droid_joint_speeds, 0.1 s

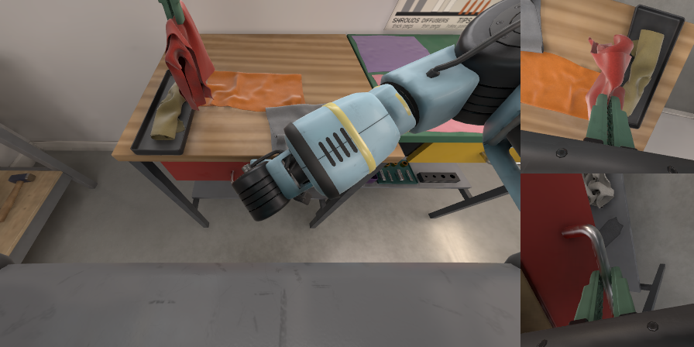R joints 136 6 -118 120 57 -77 33, 448 -5 693, 50 -1 -87, -87 0 -50, 12. L joints 153 17 -99 58 112 -103 41, 627 149 995, 0 1 -100, 0 100 1, 3. Torso joints 245. Base. Head 0 60. Camera 229 0 1127, 50 0 -87, 0 -100 0

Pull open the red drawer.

[0.00, 0.00, 0.00, 0.01, 0.00, -0.01, 0.01, 1.00, 0.00, 0.00, 0.00, 0.00, 0.00, 0.00, 0.00, 1.00, 0.000, 0.000, 0.000, 0.00, 0.00, 0.00]
